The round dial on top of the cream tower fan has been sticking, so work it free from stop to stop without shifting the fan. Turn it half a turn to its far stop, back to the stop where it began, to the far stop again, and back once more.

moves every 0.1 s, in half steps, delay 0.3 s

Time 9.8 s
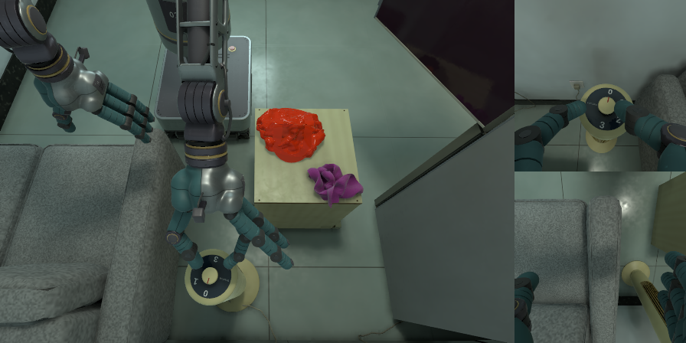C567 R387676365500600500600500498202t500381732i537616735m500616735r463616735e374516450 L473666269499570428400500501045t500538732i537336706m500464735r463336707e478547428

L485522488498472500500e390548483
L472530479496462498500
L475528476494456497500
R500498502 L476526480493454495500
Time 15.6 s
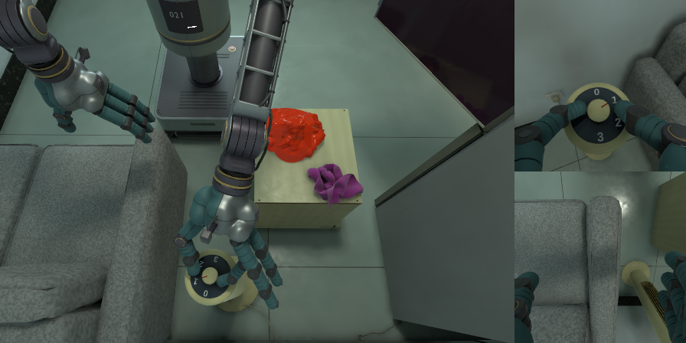C567 R387676365500600500600500498202t500381732i537616735m500616735r463616735e374516450 L469679263476568431405499532046t500539732i537336707m500465735r463336707e506573424

L492492503501460494500
L492494503499458494500
L490492499497456494500
R500496502 L492494499495454492500
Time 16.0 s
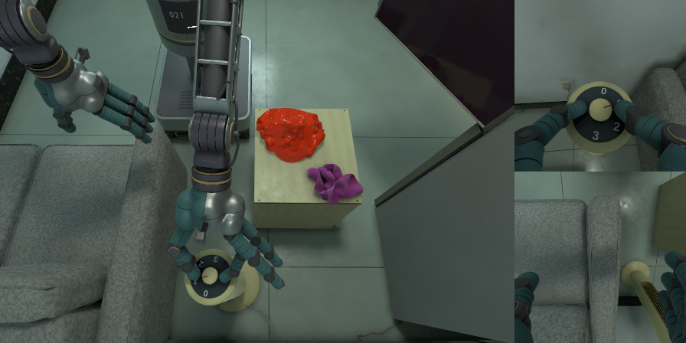C567 R387676365500600500600500498202t500381732i537616735m500616735r463616735e374516450 L469680263494571429400497506046t500539732i537336707m500465735r463336707e483563422

L490492499493450493500
L488492499491452491500
L488492499491460491500
L490496501493474491500
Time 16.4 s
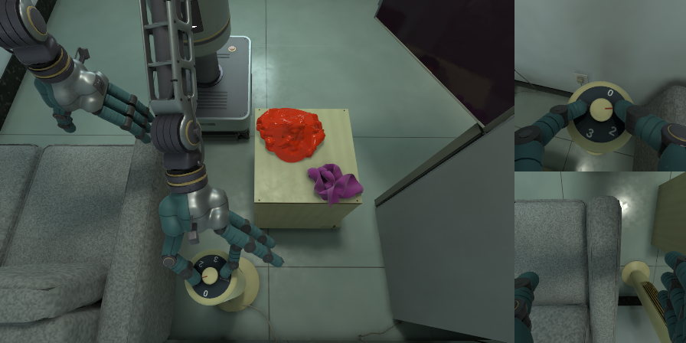C567 R387676365500600500600500498202t500381732i537616735m500616735r463616735e374516450 L470680263515571431403498476046t500539732i537336707m500465735r463336707e454567423

L496498502
R502496502
L502498504
hold
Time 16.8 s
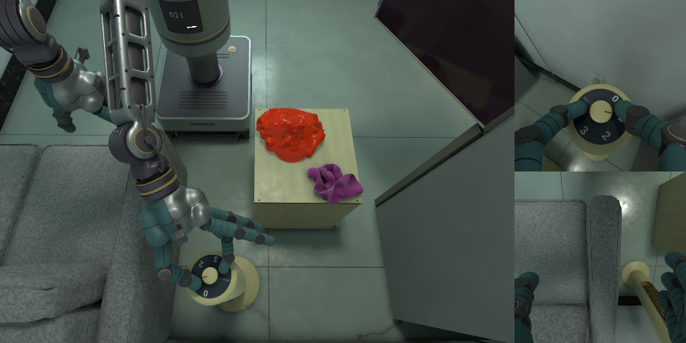C567 R387676365500600500600500498202t500381732i537616735m500616735r463616735e374516450 L469679262536567435413499450046t500539732i537336707m500465735r463336707e437582425

hold
R500496502 L500496504
L502498504t500495500m500505500
L502500504
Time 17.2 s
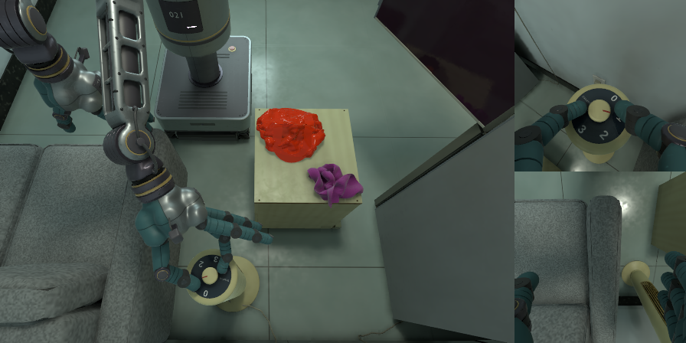C567 R387676365500600500600500498202t500381732i537616735m500616735r463616735e374516450 L468679262538566435414500449046t500539732i537336707m500465735r463336707e435584425

Lm500505500
L500498502t500495500m500505500
Lt500496500m500505500
Lt500496500m500501500
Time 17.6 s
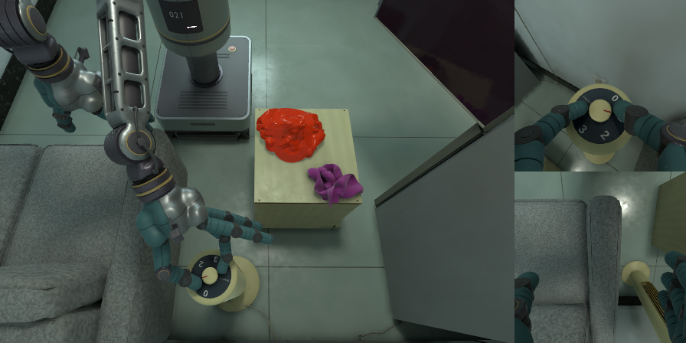C567 R387676365500600500600500498202t500381732i537616735m500616735r463616735e374516450 L469679263538566435414500449039t500536732i537336707m500468735r463336707e435584425

Lt500501500m500502499
R502498502 Lt500494498i500502502m500511496r500504503
L504498504502508502500t500488496i500507506m500522492r500509508
L507500505504522502500t500483494i500510509m500528489r500510508e539460492
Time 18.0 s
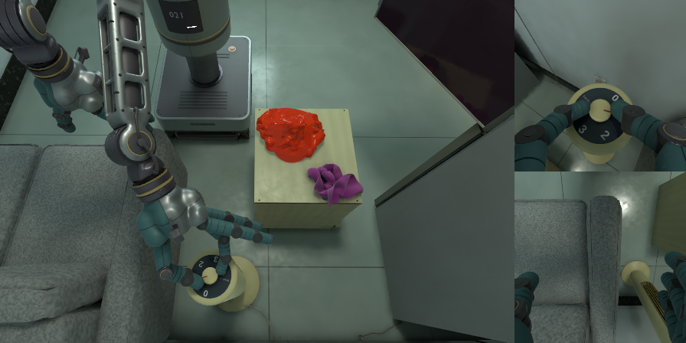C567 R387676365500600500600500498202t500381732i537616735m500616735r463616735e374516450 L469680262538566435414500449033t500532732i537336707m500471735r463336707e435584425

L509500505506534503500i500511509m500526490r500510508
L509502505506538503500t500483494i500510508r500510508
R502496500 L507502505509538505500i500510508m500524491r500510507
L507502505508538503500i500510507r500511507
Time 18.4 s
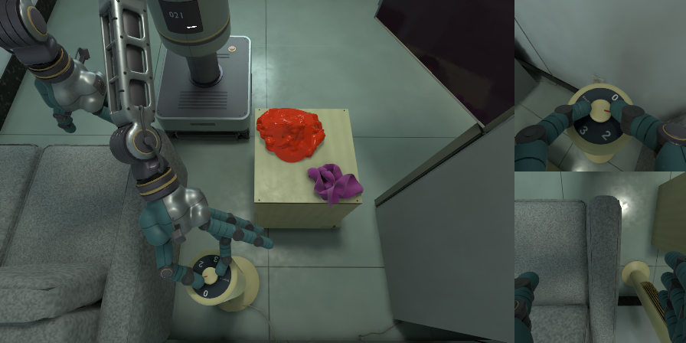C567 R387676365500600500600500499202t500381732i537616735m500616735r463616735e374517450 L469680262534566433411501455029t500531731i537342712m500474734r463343713e437580425

L507502505506538503500i500507505r500508505
R500498502 L507504505504540504500r500510506
L507504505504540504500r500510506
L507504505504540504500
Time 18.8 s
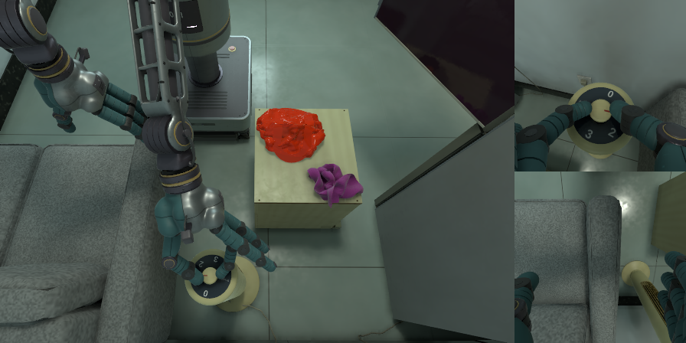C567 R387676365500600500600500498202t500381732i537616735m500616735r463616735e374517449 L469680262515569429402502481028t500530731i537355722m500474734r463356723e454567423

R500496502 L507504505502540504500
L505504506500542504500r500503501
L506504503499542506500e637588506
L506502503497542506500m500526490r500502501
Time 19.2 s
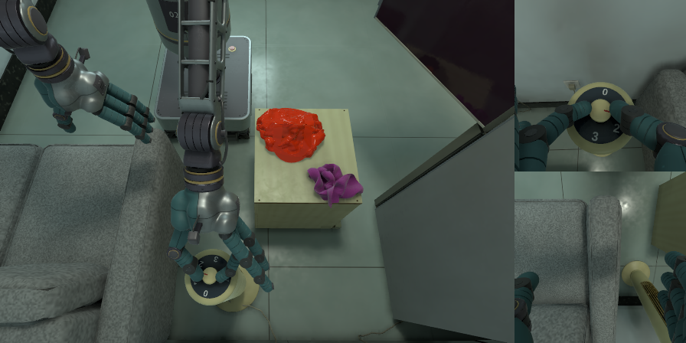C567 R387676365500600500600500498202t500381732i537616735m500616735r463616735e374517449 L469680262496570429400502508028t500530731i537358724m500473734r463367729e480564422

L506500503495542507500t500492498m500513496
L506498501493540509500t500501500m500501500r500499500
L506498503495530509500m500499500
L504498504495516507500t500502500m500499500
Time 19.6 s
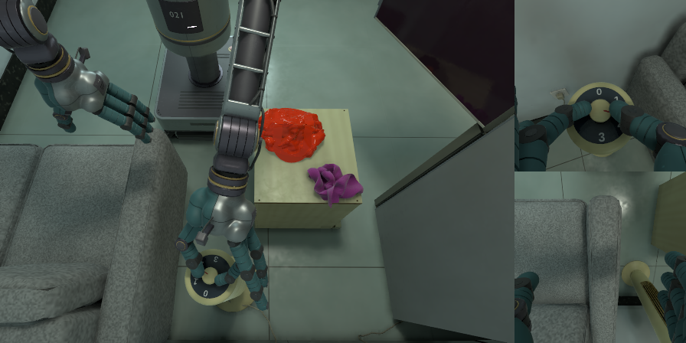C567 R387676365500600500600500498202t500381732i537616735m500616735r463616735e374517450 L469680262476570432407502536028t500529731i537358724m500473734r463370730e505574423

R496496502 L498496504498496504500t500502500m500498500
L494494505502478500500t500502500m500497500
L492490505506466497500t500506500i500491494m500493500r500486492
R498498502 L490492505506462497500t500507500i500485489r500481488
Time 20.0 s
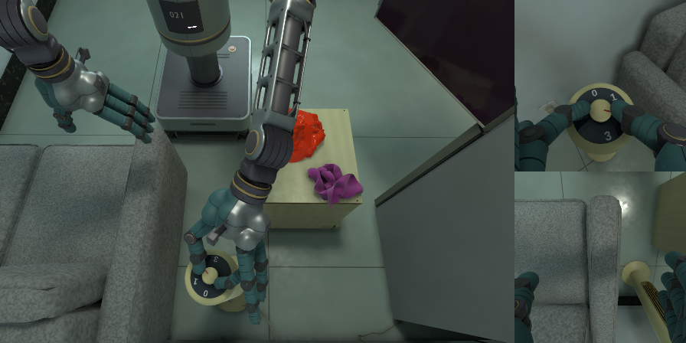C567 R388676365500600500600500498202t500381732i537616735m500616735r463616735e374516450 L470679262460567437416501555032t500532731i537358724m500471734r463369730e515589424

L492494505506460495500t500504500m500496500r500481488
L494496505506460495500i500493494r500485489e382440486
L492492503506460495500i500494494r500486489
L494492503504460496500i500494494r500493494
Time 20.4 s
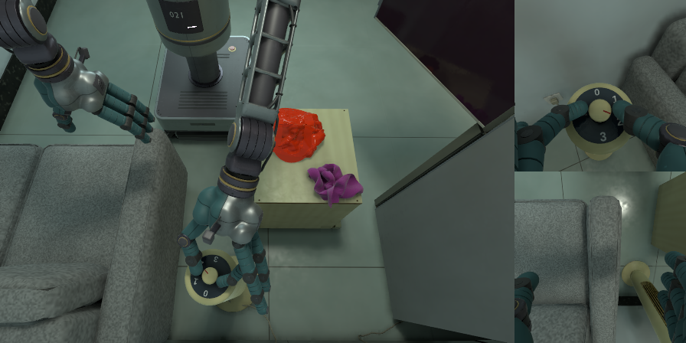C567 R387676365500600500600500498202t500381732i537616735m500616735r463616735e373516450 L469679263473568432407499537043t500537732i537352720m500466735r463358724e509576424

L492490501502460496500i500493494r500490491
L494492501502458496500r500495495
R500496502 L494490499499458494500r500496496
L490490499497456492500
